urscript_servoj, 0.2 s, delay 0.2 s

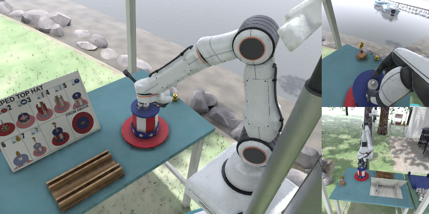R joints -23 10 129 -77 57 146, 576 44 992, 44 7 -90, 12 -99 -2, 27, tips 22 33 176, 22 101 178, 9 62 101, -14 57 88, -31 56 81. Torso joints 573. Base. Camera -168 661 1857, 53 -51 -68, -66 -75 4
servoj([-0.3994, 0.1679, 2.2484, -1.3473, 0.9901, 2.5546])
rq_move(205)
set_thumb([0.022, 0.033, 0.176])
set_index([0.022, 0.101, 0.178])
set_middle([0.009, 0.062, 0.101])
set_ring([-0.014, 0.057, 0.088])
set_little([-0.031, 0.056, 0.081])
set_torso([0.573])
set_base([0.000, 0.000, 0.0000])

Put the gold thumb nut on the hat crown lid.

servoj([-0.3973, 0.0823, 2.2207, -1.2853, 1.0574, 2.4040])
rq_move(198)
set_thumb([0.022, 0.030, 0.176])
set_index([0.022, 0.102, 0.178])
set_middle([0.009, 0.062, 0.106])
set_ring([-0.014, 0.057, 0.092])
set_little([-0.030, 0.056, 0.084])
